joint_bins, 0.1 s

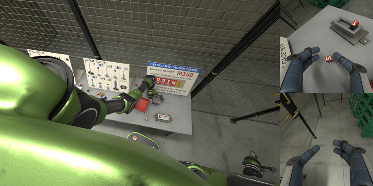R joints 73 -4 91 66 -57 40, 337 -685 153, 40 -71 -58, -90 -42 -11, 35, tips 0 -26 146, 12 25 147, -12 26 147. L joints -6 22 50 23 -107 -43, 495 27 60, -7 -75 -66, -84 40 -36, 34, tips 0 26 145, 12 -25 146, -12 -25 147. Torso joints 816. Base. Head 26 63. Camera 90 26 952, 41 20 -89, 44 -90 0

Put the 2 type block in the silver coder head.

128 128 128 128 128 128 70 128 128 128 128 128 128 128 128 128 128 130 122 127 132 126 69 128 128 128 128 128 128 128 128 128 128 128 128 128 128 128
